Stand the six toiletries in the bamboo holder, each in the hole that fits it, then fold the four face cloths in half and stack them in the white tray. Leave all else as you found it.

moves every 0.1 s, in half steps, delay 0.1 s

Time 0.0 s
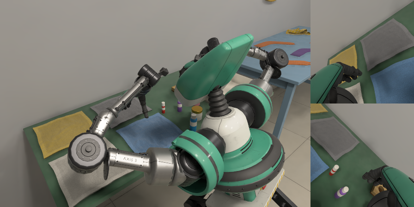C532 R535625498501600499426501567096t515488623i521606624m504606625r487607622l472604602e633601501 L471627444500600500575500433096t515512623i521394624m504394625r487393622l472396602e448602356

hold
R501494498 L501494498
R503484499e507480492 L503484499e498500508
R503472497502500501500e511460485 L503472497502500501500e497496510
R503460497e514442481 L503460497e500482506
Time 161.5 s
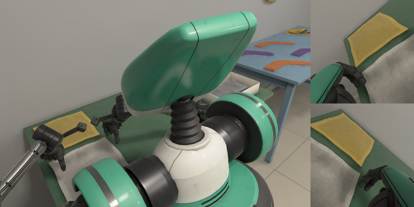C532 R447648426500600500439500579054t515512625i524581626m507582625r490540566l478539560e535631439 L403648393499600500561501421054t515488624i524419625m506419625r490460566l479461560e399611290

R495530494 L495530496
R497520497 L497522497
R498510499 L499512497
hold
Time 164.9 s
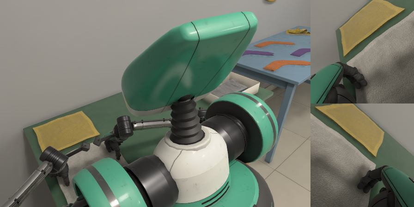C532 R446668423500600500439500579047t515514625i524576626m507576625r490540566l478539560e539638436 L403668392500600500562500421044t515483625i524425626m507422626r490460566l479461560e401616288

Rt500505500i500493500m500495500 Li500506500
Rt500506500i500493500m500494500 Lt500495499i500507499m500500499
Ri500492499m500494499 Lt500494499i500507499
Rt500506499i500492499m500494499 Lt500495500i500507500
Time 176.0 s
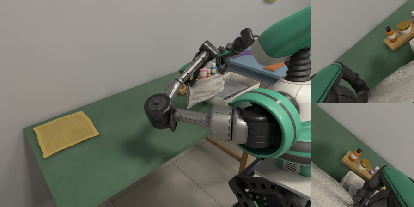C532 R580621519500600500439500579000t516533624i524547625m506547625r490543556l478541551e672606515 L536620487500600500561500421000t515454622i521441627m506438623r490457556l478458551e500603406

B496443501
B496445500
B496448500
B497452500
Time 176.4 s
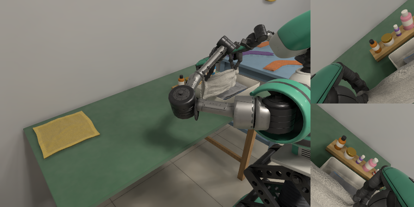C532 R600621533500600500439500579000t516533624i524547625m506547625r490543556l478541551e692606529 L556620501500600500561500421000t515454622i521441627m506438623r490457556l478458551e520603420

B497456501
B498460501
B498464501
B498468500
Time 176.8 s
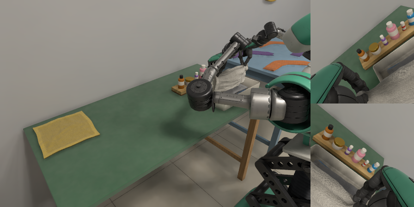C532 R615621544500600500438500579000t516533624i524547625m506547625r490543556l478541551e708606540 L572620512500600500561500421000t515454622i521441627m506438623r490457556l478458551e536603430

B498472500
B498477500
B499482500
B499487500
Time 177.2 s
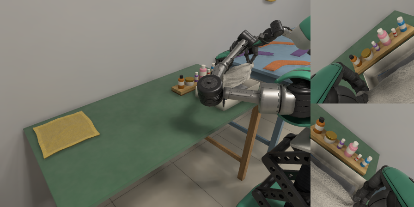C532 R625621551500600500438500579000t516533624i524547625m506547625r490543556l478541551e718606547 L582620519500600500561500421000t515454622i521441627m506438623r490457556l478458551e546603437

B500492500
hold
hold
hold
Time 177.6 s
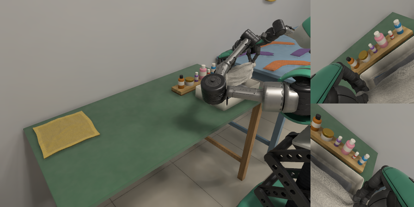C532 R628621553500600500438500579000t516533624i524547625m506547625r490543556l478541551e721606549 L585620521500600500561500421000t515454622i521441627m506438623r490457556l478458551e549603440

hold
hold
L502500501
hold
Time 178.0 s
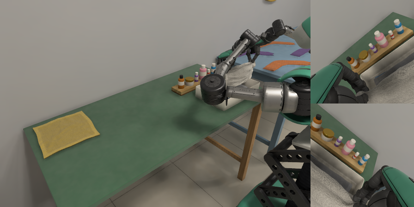C532 R628621553500600500438500579000t516533624i524547625m506547625r490543556l478541551e721606549 L584620521500600500561500421000t515454622i521441627m506438623r490457556l478458551e549603440

hold
hold
hold
hold
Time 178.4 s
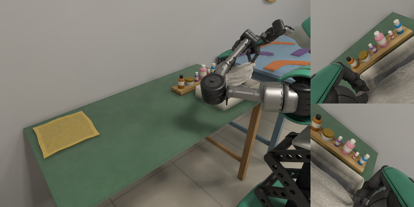C532 R628621553500600500439500579000t516533624i524547625m506547625r490543556l478541551e720606549 L585620521500600500561500421000t515454622i521441627m506438623r490457556l478458551e549603440

R502506501 L501506496
R502514501 L502514494
R504526501500502500500 L504524493500502500500
R504532501 L506530494
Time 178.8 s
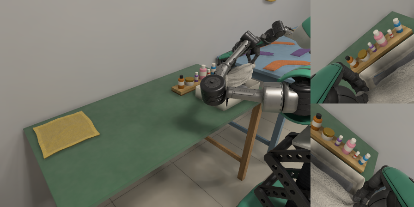C532 R628622553500600500438500579000t516533624i524547625m506547625r490543556l478541551e721607549 L585622521500600500561500421000t515454622i521441627m506438623r490457556l478458551e549604439

R504536501500502500500 L506534494500502500500
R501536503502502501500 L504534495
R501536503 L501534496
R501534503 L501536498
